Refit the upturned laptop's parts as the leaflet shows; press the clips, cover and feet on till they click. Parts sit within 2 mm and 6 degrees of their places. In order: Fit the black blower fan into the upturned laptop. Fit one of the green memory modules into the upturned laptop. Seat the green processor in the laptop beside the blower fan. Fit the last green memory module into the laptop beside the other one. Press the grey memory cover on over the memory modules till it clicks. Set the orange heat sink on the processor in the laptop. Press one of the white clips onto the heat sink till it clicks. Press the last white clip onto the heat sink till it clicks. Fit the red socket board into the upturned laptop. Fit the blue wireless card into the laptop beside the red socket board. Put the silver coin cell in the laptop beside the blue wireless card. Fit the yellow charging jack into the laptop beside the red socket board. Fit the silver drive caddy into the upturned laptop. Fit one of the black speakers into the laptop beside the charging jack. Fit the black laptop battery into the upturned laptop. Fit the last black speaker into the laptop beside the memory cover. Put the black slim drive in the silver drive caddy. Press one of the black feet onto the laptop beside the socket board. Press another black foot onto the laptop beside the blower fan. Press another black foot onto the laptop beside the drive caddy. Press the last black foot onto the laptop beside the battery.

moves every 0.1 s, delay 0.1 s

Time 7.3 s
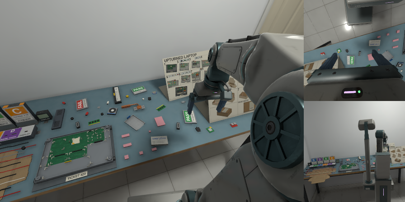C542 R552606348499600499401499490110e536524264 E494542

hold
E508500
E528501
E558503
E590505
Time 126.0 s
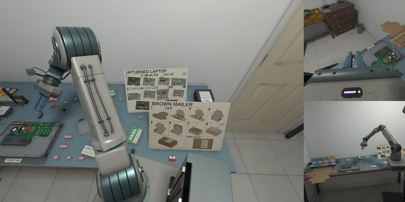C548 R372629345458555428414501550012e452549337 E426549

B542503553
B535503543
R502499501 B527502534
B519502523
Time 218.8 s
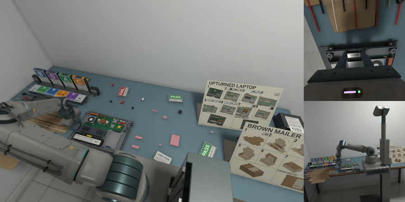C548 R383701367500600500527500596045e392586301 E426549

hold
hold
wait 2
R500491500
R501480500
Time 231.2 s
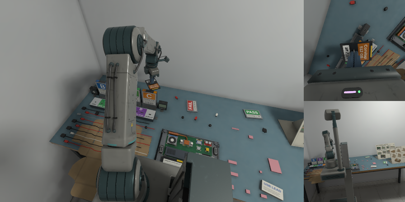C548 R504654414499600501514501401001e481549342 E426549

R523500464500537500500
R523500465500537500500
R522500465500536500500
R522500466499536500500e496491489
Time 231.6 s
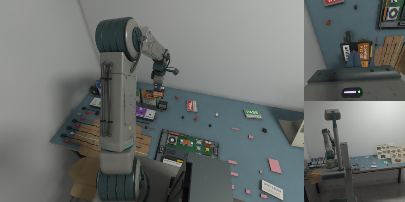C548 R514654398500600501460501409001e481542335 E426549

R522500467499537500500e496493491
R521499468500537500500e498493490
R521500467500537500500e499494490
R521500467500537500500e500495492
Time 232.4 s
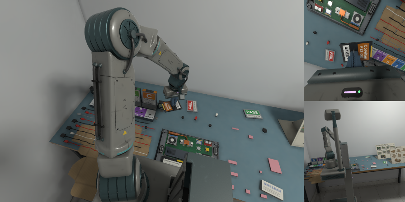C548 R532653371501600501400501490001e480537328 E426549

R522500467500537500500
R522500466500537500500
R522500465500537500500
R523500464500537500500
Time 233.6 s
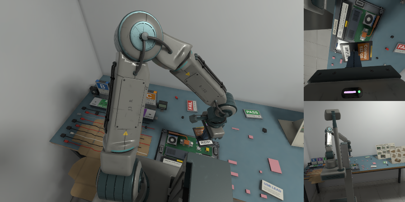C548 R564656322500600500500500600001e499543332 E426549

R520549471500518500500e549530513
R515555479500511500500e548533510
R509555486500506500500e543532507
R505550492500504499500e536529505
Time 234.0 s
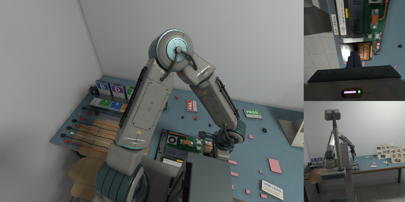C548 R572677310499600500524500597001e520557337 E426549

R502536497
R500522499
R499510500
R500503500
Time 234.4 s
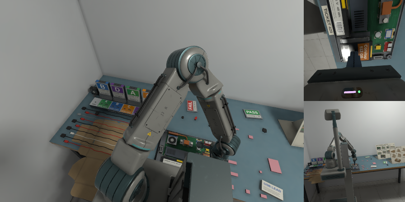C548 R573692308500600500527500596001e527564338 E426549

R500500500
hold
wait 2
R498501500500501501500
R497503500
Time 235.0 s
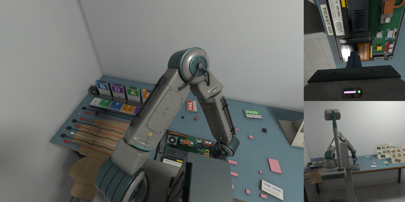C548 R573692308500600500527500596001e527564338 E426549

R498507500
R499510500
R499510499
R500508498
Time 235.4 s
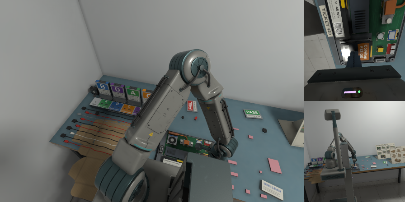C548 R572695308499600500528500596001e529566338 E426549

R500507499
R500506500
R500505500
R499504500
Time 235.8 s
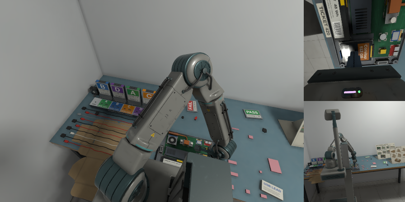C548 R572698308499600500528501596001e531568338 E426549

R499503500
hold
R500501500
hold
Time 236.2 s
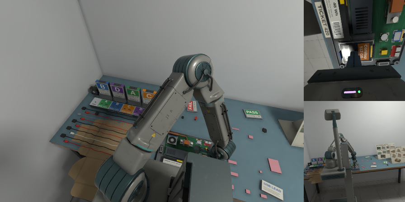C548 R572700308499600500528500596001e532569338 E426549

hold
R500500500500500500511
hold
hold
hold
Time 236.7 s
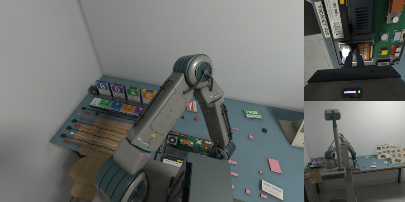C548 R572700308499600500528501596012e532569338 E426549

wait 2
R500492500
R499485501
R498486507
R496491516
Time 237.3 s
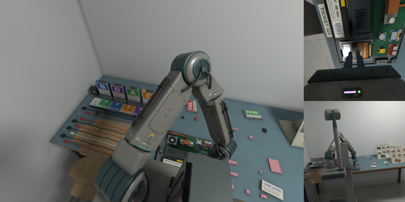C548 R572695310499600500528500596012e529566338 E426549

R493494532
R489495547500500500519
R487497557
R486498561
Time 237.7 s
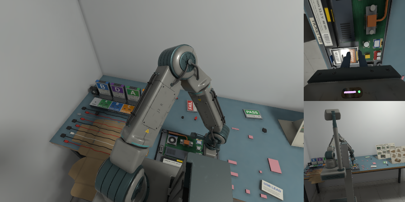C548 R568693327499600500527501596031e517565346 E426549

R486499562
R486499562
R486501563e467515520
R486502563e469518519
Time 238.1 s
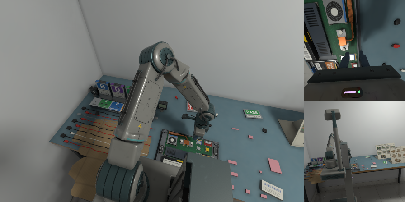C548 R562693354499600499527501596031e501570355 E426549

R486504562
R486507560
R487511555
R489513547
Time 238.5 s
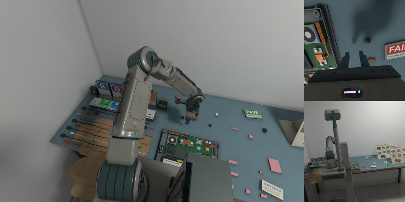C548 R556696380499600499528501596031e492579362 E426549

R493513532
R497511517501500499500
R499506507
hold
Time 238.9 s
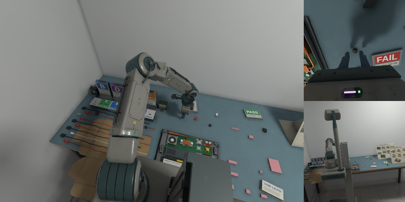C548 R553700390500600500528501596031e490585365 E426549

hold
R500500499
hold
hold
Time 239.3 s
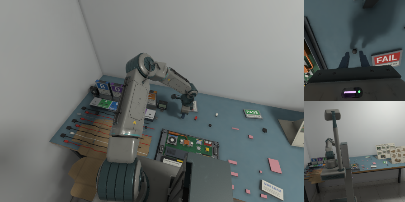C548 R553700390500600500527500596031e490585365 E426549

hold
R501507500500499500500
R501514500
R501515500
R501510500
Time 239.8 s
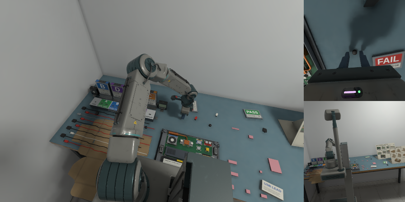C548 R554704390500600500527500596031e492588366 E426549

R500505500
hold
hold
R500500500500500501469
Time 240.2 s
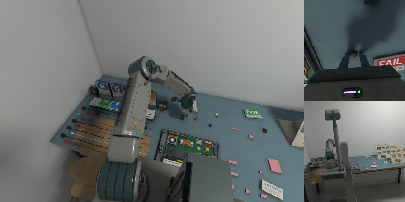C548 R554706390500600500527500596031e492589366 E426549

hold
R500500499500500500500
hold
hold
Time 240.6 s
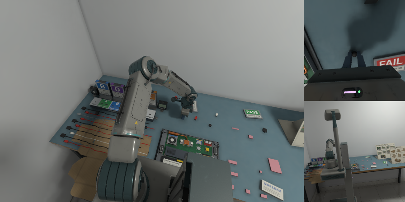C548 R554706389499600500527500596016e493589366 E426549

hold
R500492500
R501484499
R504480494
R510480487
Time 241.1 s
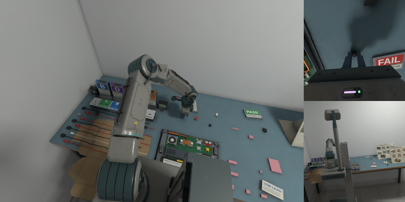C548 R554702389499600500527500596016e492585365 E426549

R521482475e510488494
R530486464e519489492
R535491457
R536494455
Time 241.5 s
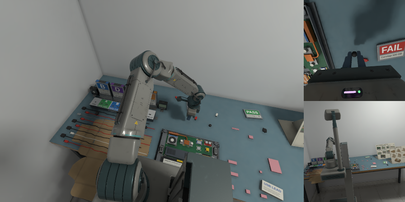C548 R564695377499600500527500596016e500580361 E426549

R536497454
R536499454499501500500
R536501455
R535501456
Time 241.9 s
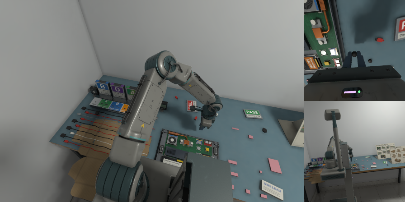C548 R582694355499600500527501596016e515579355 E426549

R532502460500500499500
R526503467
R517504478
R510504488
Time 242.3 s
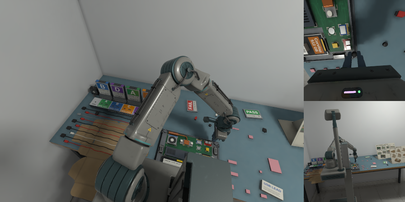C548 R592695342500600500528500596016e526580349 E426549

R504502495
hold
R500499500
hold
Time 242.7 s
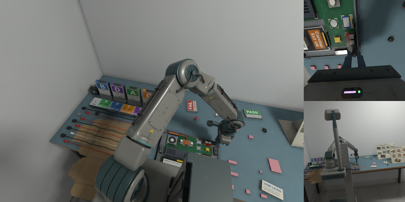C548 R594696339500600500527500596016e528580349 E426549

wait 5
R500504500
R500508501e502507502
R500509501501500500500e503508502
R500508500
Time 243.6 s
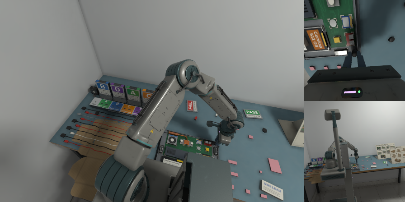C548 R594698340500600500527500596016e528582349 E426549

hold
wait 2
R500504500
R500506500
R499508501
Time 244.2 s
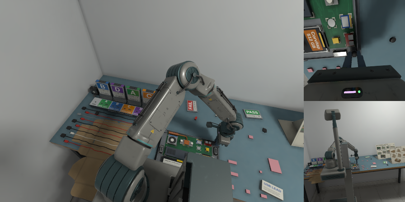C548 R595699340500600501527499596016e529583349 E426549

R499510501
hold
hold
R499510500
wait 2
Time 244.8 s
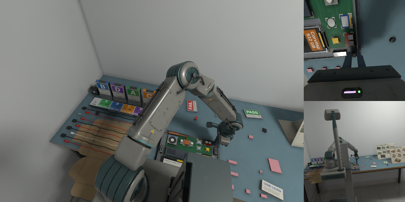C548 R595699340500600501527499596016e529583350 E426549

R499505500
R499501500499500501510
R499500500499500501506
R500498500
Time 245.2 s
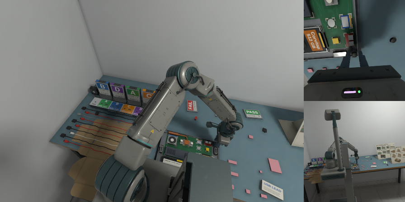C548 R594699340499600500528500596022e528583349 E426549

R500496500
R500494500
R500493500
R500494500
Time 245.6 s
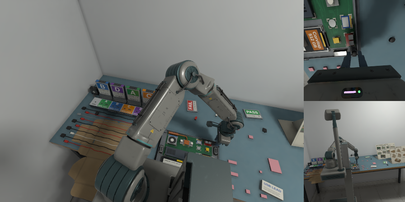C548 R594697340499600500527500596022e528582349 E426549

hold
hold
R500500500500500500478
hold
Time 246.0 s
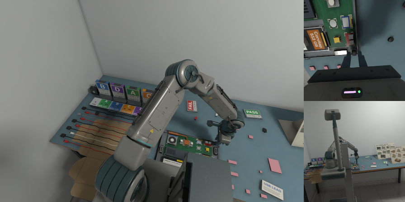C548 R594696340499600500527500596020e527581349 E426549

hold
hold
hold
R500502500
R500504500
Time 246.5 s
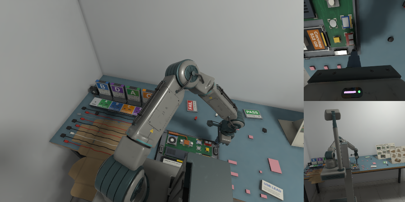C548 R594697340499600500527500596000e528581349 E426549

R500506500
R500508500
R499510500
R499513500
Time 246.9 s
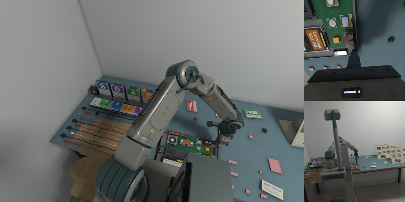C548 R595698340500600500527500596000e529582350 E426549

hold
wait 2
R500504500
R499497500
R494492501
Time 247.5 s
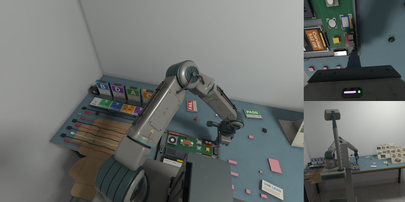C548 R594697340499600500527500596000e528582349 E426549

R486489503
R472491508
R457494513500500500523
R446496517e461480509
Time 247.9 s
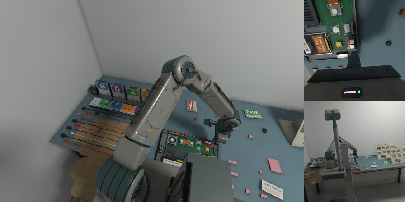C548 R585694342499600500527500596000e519575351 E426549

R441497517e457481509
R440498517e457482506
R440498517e458483504
R440499517e457485502
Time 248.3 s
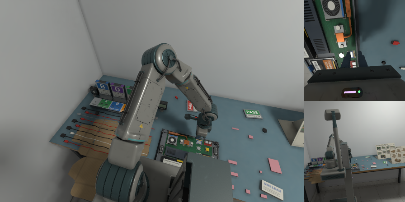C548 R560693349500600500527500596023e500566354 E426549

R440500518
R441501518
R441501517
R440502517
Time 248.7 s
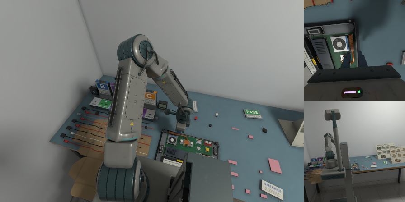C548 R534693357500600500527500596023e481561353 E426549

R440504517
R440506518
R441507517
R447509515
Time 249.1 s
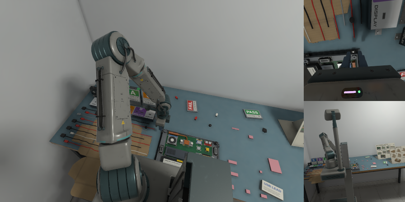C548 R508694364500600499527501596023e463560351 E426549

R455512513
R470512509
R483511505
R493506502
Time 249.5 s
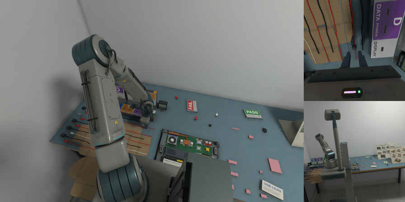C548 R492699369500600499528501596023e454563351 E426549

hold
hold
hold
hold
R501507500
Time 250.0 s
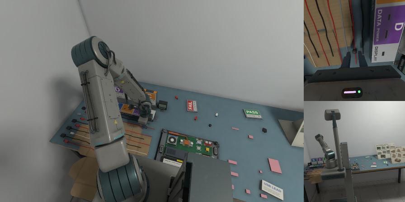C548 R490700369500600499527501596023e454563351 E426549

R502514500e502511509
R502515500
R500511500
R499506499
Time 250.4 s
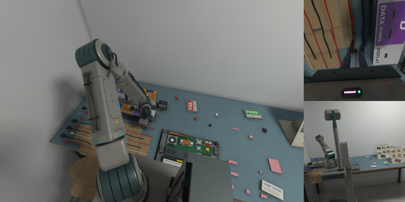C548 R491705369500600499527501596023e455568354 E426549

hold
R500500500
R501500500500500500477
hold
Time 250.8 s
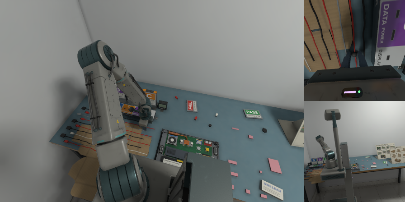C548 R491706369500600499527501596023e455568355 E426549

R500500500
hold
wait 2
R500491500
R502483499
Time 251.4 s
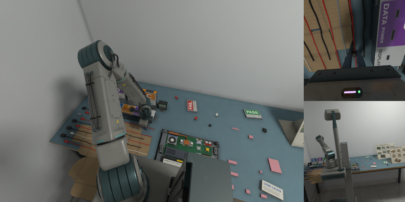C548 R491704369500600500527500596016e455567354 E426549

R510479496
R522479493
R539484488
R550491484
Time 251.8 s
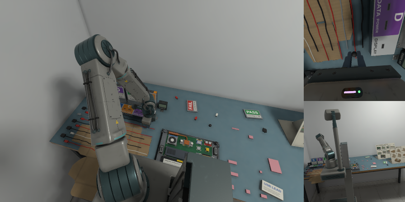C548 R500697366500600500527500596016e460561351 E426549

R551497483
R545499485
R532500490
R519501494
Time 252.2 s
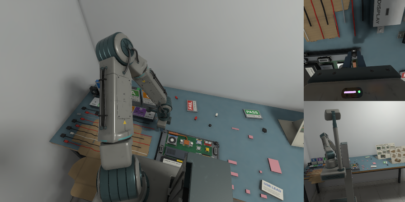C548 R519696360499600500527501596016e475561353 E426549

R509501497
hold
hold
hold
hold
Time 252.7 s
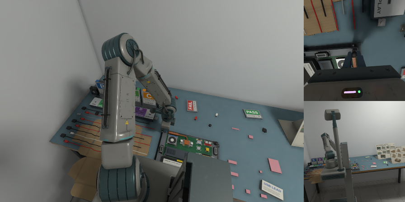C548 R521696359500600500527501596016e477562353 E426549

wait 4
R500504500
R500507500
R500508501
R499507501
